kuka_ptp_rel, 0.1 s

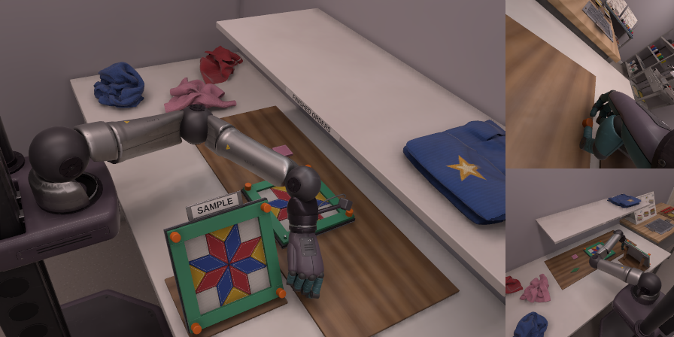R joints -15 101 -95 87 75 67 36, 475 -349 15, -10 2 -100, -25 -97 0, 10, tips 17 29 107, 17 66 108, 6 43 74, -10 40 66, -22 39 59. Torso joints 645. Base. Camera 52 -810 851, 39 67 -64, 89 -45 7

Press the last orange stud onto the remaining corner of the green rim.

GRIP(6.6)
SET_thumb({thumb_x 0.1, thumb_y 4.1, thumb_z 0.0})
SET_index({index_x 1.0, index_y -4.7, index_z 0.1})
